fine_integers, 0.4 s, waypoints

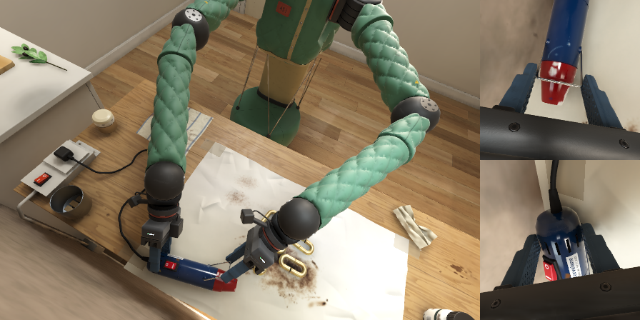R 1198 76 39, 62 26 -74, -73 -14 -67, 50. L 1141 236 68, 67 -40 -63, -72 -14 -68, 53. Camera 1215 220 669, -50 -14 -85, -45 88 12
119831,7555,3927,-19371,15137,-4684,4951,114056,23607,6791,-18485,19019,-12298,5268

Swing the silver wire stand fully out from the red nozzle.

119739,7782,3870,-19421,15058,-4612,3960,113611,19943,8015,-18289,19351,-13200,4600
